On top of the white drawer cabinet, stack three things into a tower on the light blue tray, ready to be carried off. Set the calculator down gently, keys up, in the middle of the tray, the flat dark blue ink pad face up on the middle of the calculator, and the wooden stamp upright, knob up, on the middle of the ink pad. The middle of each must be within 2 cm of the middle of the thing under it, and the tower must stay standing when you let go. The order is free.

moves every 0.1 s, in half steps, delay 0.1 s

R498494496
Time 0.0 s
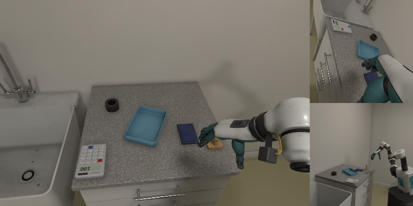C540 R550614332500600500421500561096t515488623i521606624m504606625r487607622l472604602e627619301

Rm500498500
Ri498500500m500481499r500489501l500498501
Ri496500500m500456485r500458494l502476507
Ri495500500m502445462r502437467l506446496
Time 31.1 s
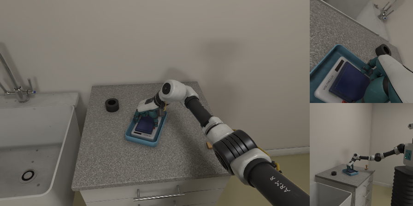C540 R495658402501600504404500528050t515500625i516584626m506545562r490542556l478541551e559609329

R500500496t501515501i501486499r500501500
Rt500505501i500495500
Rt500499500i500501500r500499500
Rt500497500i500503500r500499500
Rt500496500i500505500
Rt500492498i500516499m500499505r500500503l500499501
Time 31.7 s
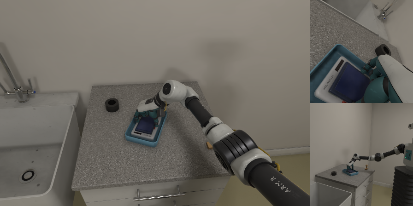C540 R495658402500600504404499528054t515496625i516586626m506545562r490542556l478541551e559609329

Rt500492498i500518498m500499506r500499504l501498506
Rt500497499m500501507r500499507
Rt502499500i500503500m500500506l500499502
Rt500501500m500500505r500500504l500500502
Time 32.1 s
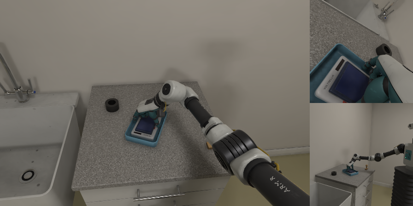C540 R495658402501600503404500528069t515490624i515602624m506545569r490540562l479539557e559609329

Rt500503501m500499504
Ri499499500r500500502
Ri500499500l500500502
Rt500501500
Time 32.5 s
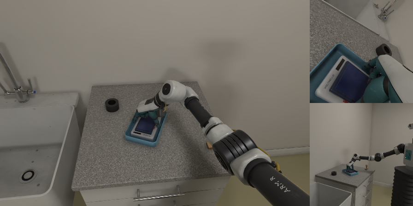C540 R495658401501600503404500528066t515492624i515601625m506544574r490540565l478539558e559609329

R502482496t500512500i500488500l501500501
R502458496500498500500i500486500
R517438490498494500500t500511500i500488500
R542430483494486499500t500510500i500488500
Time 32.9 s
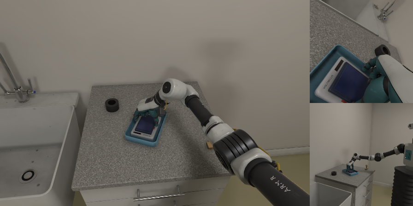C540 R495653401501600503404500527048t515503625i515589625m506544574r490540566l479539559e560608330

R571438474492480499500t500512500i500494500
R588452470490478499500t500510500i500495500
R598468467490476499500t500499500
R601476465488472501500t500502500i500491500m500500499r500500499
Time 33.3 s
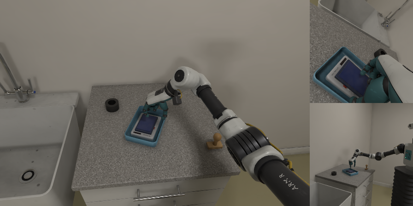C540 R510642397502600498401502514033t515515625i515581625m506544574r490540566l479539559e574607331

R603482464488470501500i500497500m500500501r500500501
R603486466488470499500m500500501
R603490466488472499500t500506499i500495499m501500500r500500499
R601494463488472501500t500501500i500501500m500500499r500500499
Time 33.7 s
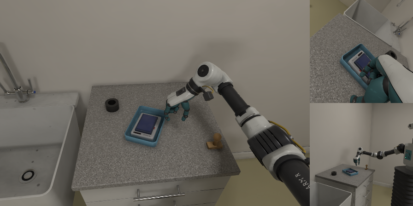C540 R530640390503600492400502493029t515516625i515577625m506544575r490540566l479539559e587604330

R603494464488472499500i500501500m500500499
R603496464488472499500r500500501
R599496465490476499500m500500501
R592498466490478499500
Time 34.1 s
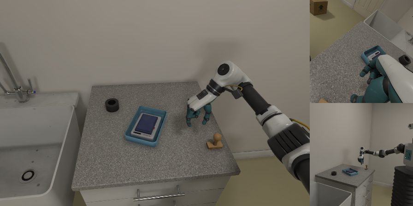C540 R551639383506599485404501474029t515517625i515576625m506544574r490540566l479539559e600600328

R580500471492482499500
R559504477494488499500
R538504484496492500500
hold
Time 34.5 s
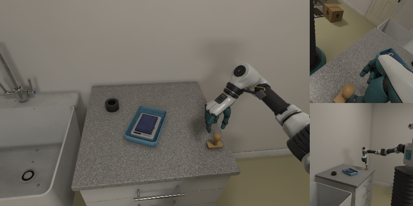C540 R566640378508598481407500463029t515517625i515576625m506543575r490540566l479539559e607596327

R503500494
hold
hold
hold
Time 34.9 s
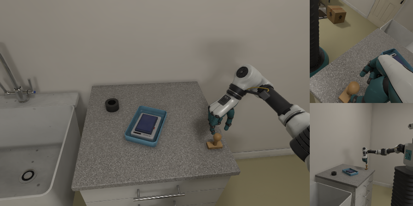C540 R567640378508598481408500462029t515517625i515576625m506543575r490540566l479539559e607596327

hold
R499514494
R497532494
R496538496
R498528498
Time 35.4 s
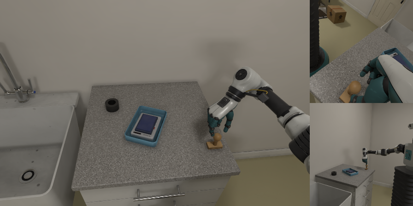C540 R567645377508598480408500462029t515517625i515577625m506543575r490540566l479539559e606598326

R498520496
R500512496
R500504496
hold
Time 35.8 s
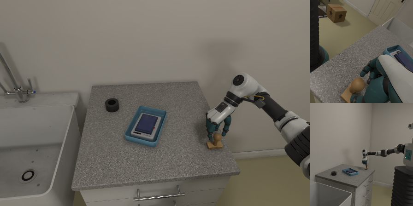C540 R567649378508598480408500462029t515517625i515577625m506543575r490540566l479539559e605600326

hold
Rt500507500i500495500
R498496496t500513500i500489500
Rt500513500i500489500
Rt500507500i500492500
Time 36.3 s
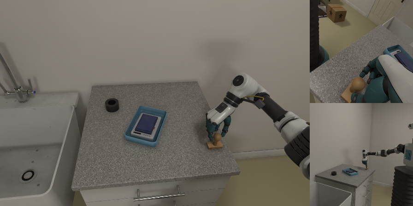C540 R567650378508598480408500462017t515525625i515570625m506543575r490540566l479539559e605600326

Rt500503499i500497499m500500499r500500499
Rt500507497i501493498m500500497r500500497l500500498
Rt501511496i502491497
Rm500500497r500500497l501500497
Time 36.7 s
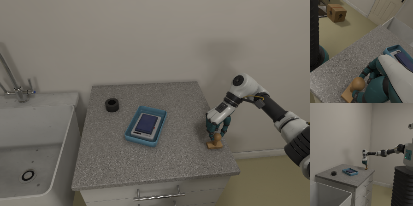C540 R567650378508598480408500462015t515526624i515568625m506544572r490540564l479539558e605600326

Rt501512497i501489497m500500497r500500497
Rt501511498m500500497r500500497l501501498
Rm500500497r500500497l500500498
Rm500500497r500500497l500500498
